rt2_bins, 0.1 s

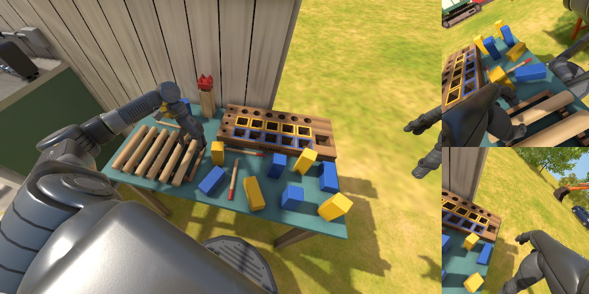R 438 -183 333, 0 0 -100, 100 0 0, 96, tips 15 -12 123, 23 106 124, 6 106 125, -10 40 67, -21 39 60. L 355 358 74, -29 11 -95, -25 95 19, 43, tips 15 -18 124, 24 -76 125, 6 -76 125, -10 -41 66, -22 -39 60. Base. Head 31 50. Camera 90 40 602, 50 33 -80, 51 -86 -3

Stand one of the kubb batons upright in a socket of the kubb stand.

0 128 128 128 128 128 128 0 128 128 128 128 128 128 128 128 128 128 128 128 128 128 128 126 129 121 128 128 128 139 128 128 128 128 128 128 128 128 128 128 128 128 128 128 128 128 128 128 128 128
